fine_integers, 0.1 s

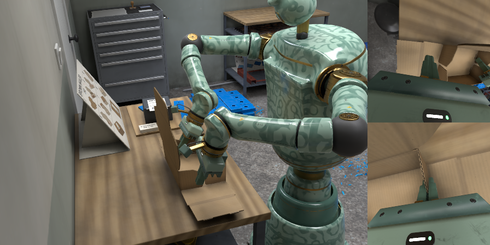R 527 -48 26, 55 7 -83, 1 -100 -8, 2. L 533 258 107, 23 -26 -94, -6 -97 25, 0. Base. Camera 758 1082 736, -20 -87 -46, -97 25 -6
52726,-4823,2602,-29347,213,-8833,247,53283,25809,10706,28627,-388,3517,0,0,0,0

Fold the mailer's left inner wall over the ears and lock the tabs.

52825,-4896,2631,-28955,357,-8803,35,52878,30089,9520,27461,-231,2107,0,-4,-4,0
